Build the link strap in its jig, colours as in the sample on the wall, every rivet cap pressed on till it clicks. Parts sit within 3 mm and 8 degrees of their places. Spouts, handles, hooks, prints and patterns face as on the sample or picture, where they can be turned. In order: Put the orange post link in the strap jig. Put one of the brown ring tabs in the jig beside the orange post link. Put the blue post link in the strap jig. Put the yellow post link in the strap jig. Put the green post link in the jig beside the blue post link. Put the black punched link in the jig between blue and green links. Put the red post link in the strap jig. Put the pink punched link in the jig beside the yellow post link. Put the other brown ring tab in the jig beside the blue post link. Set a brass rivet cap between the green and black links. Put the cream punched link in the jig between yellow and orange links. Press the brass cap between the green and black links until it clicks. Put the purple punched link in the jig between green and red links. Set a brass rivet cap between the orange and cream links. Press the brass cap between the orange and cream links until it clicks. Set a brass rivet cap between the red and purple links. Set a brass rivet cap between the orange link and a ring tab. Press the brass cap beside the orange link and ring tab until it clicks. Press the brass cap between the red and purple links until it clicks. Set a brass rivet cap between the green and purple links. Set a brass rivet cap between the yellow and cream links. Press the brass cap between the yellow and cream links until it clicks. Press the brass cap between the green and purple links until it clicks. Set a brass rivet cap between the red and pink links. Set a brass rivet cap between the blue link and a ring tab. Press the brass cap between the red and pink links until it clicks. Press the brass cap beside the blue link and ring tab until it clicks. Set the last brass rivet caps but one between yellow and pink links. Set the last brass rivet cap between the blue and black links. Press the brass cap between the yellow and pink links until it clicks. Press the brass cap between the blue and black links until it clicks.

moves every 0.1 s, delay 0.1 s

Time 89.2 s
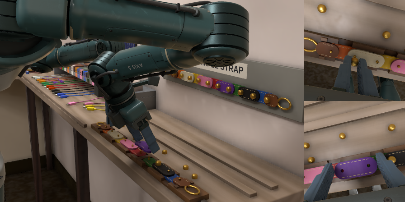C514 R498581459540589523549500413071e527511395 L472582500500600500550500414012e412540543

R500503500
R500506500
R500508500
R500507500
R500507500 L500503500
R500506500 L500506500
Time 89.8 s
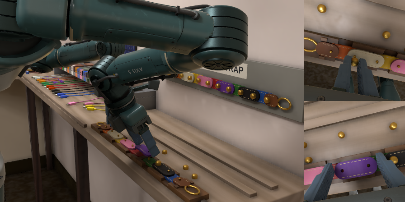C514 R498584459540589523549500413071e526513395 L472582500500600500550500413012e412540543

R500506500 L500507500
R500506500 L500506500
R500505500 L500506500
R500503500 L500505500
L500505500
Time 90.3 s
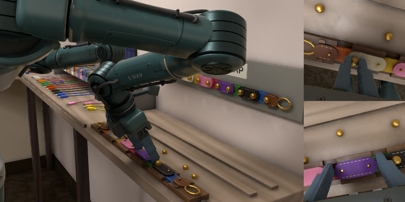C514 R498587459540589523549500413071e526515395 L472585500500600500550500414012e412541543

R500501500 L500504500
L500503500
hold
hold
L500500500
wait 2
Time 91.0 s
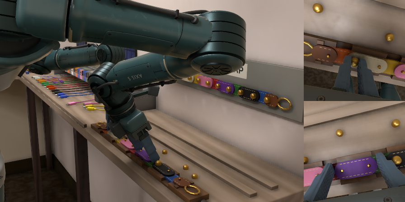C514 R498587459541588523549500413071e526515396 L472586500500600500550500413012e411541543

hold
R500501500500500500505 L500500500500500500510
L500500500500500500506
hold
hold
R501498500 L500499500
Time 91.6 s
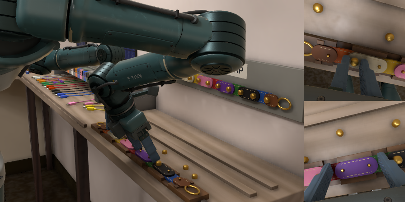C514 R498587459541588523549500413076e526515396 L472586500500600500550500413018e411541543

R501491500 L500495500
R500485501 L499492501
R500485500 L498492504
R500490500 L497495506
L496498507
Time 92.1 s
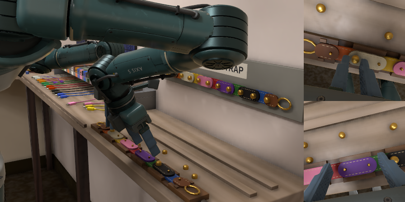C514 R498582459541588523549500413076e526512395 L472584500500600500550500414018e411541543

L496501507
L498503504
L499506501
L500510500
L500513500
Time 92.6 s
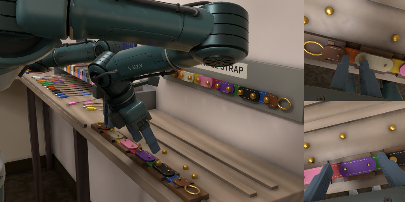C514 R498581459541588523549500413076e526511395 L471584503500600500550500413018e409540544

L499517501
L499519501
L499520501
L499520501501500502500
hold
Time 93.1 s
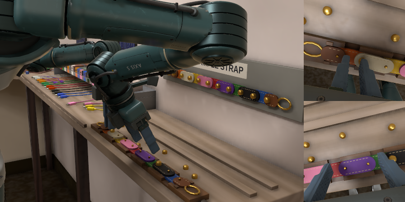C514 R498581459541588523549500413076e526511395 L471585503502600499550498413017e408540544

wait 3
R503500502
R504500503
hold
hold
L499518501
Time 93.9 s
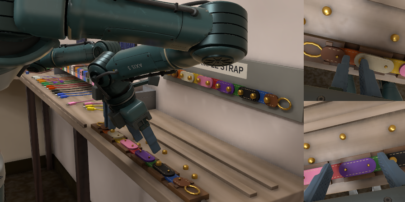C514 R498581459541588523549500413076e526511395 L471585502502600499549498413017e408540545

L499512501
R501501503499500501500 L499505501
R501501510498500504500 L499502501
R501501519496500508460 L500498501
R500502533492500513460 L500493504
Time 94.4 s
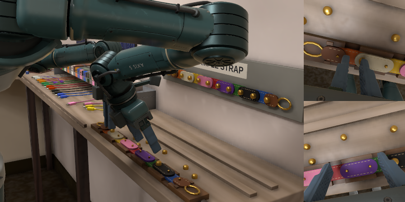C514 R499581461539590522549500413076e526511396 L471585503500600499550499413018e408540544

R500502544489500518460 L500489509500500500508
R499501550489500520461 L498491523500500500500
R499501548490500519500 L496497536
R498501537492500515500 L495501545
R499501524494500511500 L494503548
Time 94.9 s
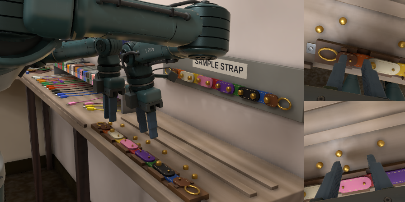C514 R498582482510599505549500413038e521512412 L470581512500600500550500413026e404536547

R500501511 L495503540
L497502528
L499501514
R501500500
hold
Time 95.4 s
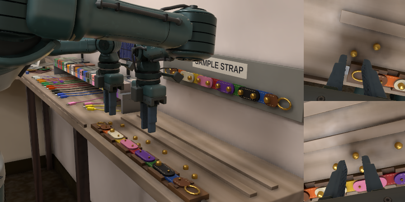C514 R498582489500600500549500413026e518513418 L468582529500600500550500413026e396531551

hold
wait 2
R499501499
hold
R499501499
hold
